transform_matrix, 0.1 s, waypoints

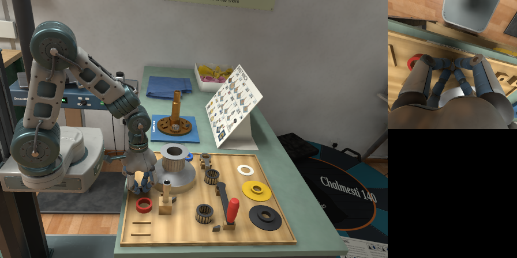R 328 -90 873, 5 1 -100, 48 87 4, 20, tips 0 -20 157, 20 0 157, 0 19 157, -19 0 157. Base. Camera 374 -851 1550, 13 86 -50, 99 -9 10
matrix: -0.873 0.485 0.047 0.328 0.486 0.874 0.015 -0.090 -0.033 0.036 -0.999 0.873; gripper: 0.020; thumb: 0.000 -0.020 0.157; index: 0.020 0.000 0.157; middle: 0.000 0.019 0.157; ring: -0.019 0.000 0.157
base: 0.000 0.000 0.000

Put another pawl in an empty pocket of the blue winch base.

matrix: -0.873 0.485 0.047 0.328 0.486 0.874 0.015 -0.089 -0.034 0.035 -0.999 0.873; gripper: 0.036; thumb: 0.000 -0.027 0.157; index: 0.026 0.000 0.157; middle: 0.000 0.028 0.157; ring: -0.027 0.000 0.157
